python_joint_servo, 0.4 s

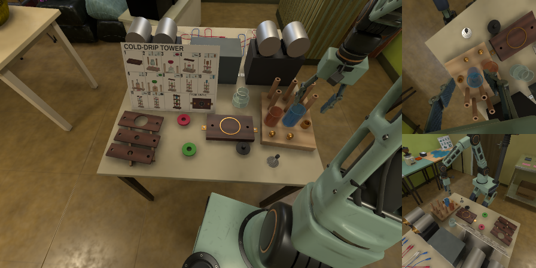R joints 5 21 -5 104 2 55 -7, 488 -75 222, 0 0 -100, 7 100 0, 79. Torso joints 315. Base. Camera -16 156 696, 49 16 -86, 32 -95 0
arm.servo_j([0.087, 0.360, -0.090, 1.823, 0.036, 0.963, -0.123])
arm.gripper.move(0.079)
torso.move(0.315)
base.move(0.000, 0.000, 0.000)

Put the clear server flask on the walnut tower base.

arm.servo_j([-0.076, 0.470, -0.056, 1.687, 0.028, 0.982, 0.120])
